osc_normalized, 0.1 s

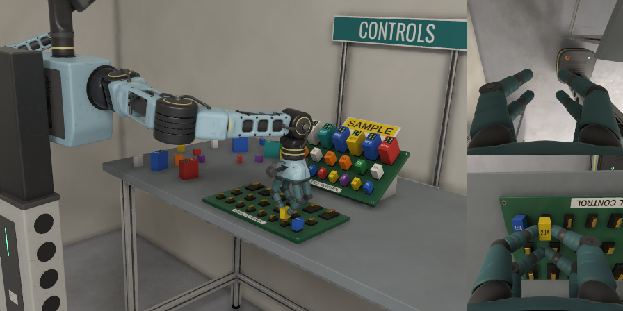R 273 -637 58, 1 -1 -100, 13 99 -1, 9, tips 19 -13 129, 19 13 130, -19 5 127, -19 -5 127. L 298 376 222, 0 0 -100, 0 -100 0, 34, tips 19 25 131, 19 -25 131, -19 -25 131, -19 25 131. Base. Camera -735 -1256 541, 75 60 -28, 63 -77 2

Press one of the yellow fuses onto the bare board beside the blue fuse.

[-0.002, 0.003, 0.001, 0.000, 0.000, 0.000, 1.00, 0.000, 0.000, 0.000, 0.000, 0.000, 0.000, 0.000, 0.000, 0.000, 0.000, 0.000, 0.000, 0.000, 0.000, 0.000, 0.000, 0.000, 0.000, 0.38, 0.000, 0.000, 0.000, 0.000, 0.000, 0.000, 0.000, 0.000, 0.000, 0.000, 0.000, 0.000, 0.000, 0.000, 0.000]
